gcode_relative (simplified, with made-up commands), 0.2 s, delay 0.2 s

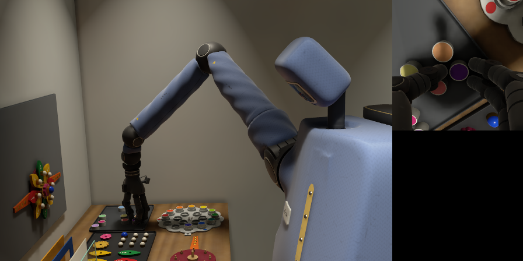R 528 -806 31, 0 -1 -100, -56 83 -1, 30, tips 0 -27 176, 15 26 178, -15 26 178. Base. Camera 522 941 707, -14 -97 -18, -99 15 -4

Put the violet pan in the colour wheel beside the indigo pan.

G91 G1 X-0.5 Y0.3 Z0.0 A0.0 B0.0 C0.0 S21.9
M100 (thumb) 0.0 2.9 0.0
M100 (index) 0.0 -2.1 0.0
M100 (middle) 0.0 -2.1 0.0
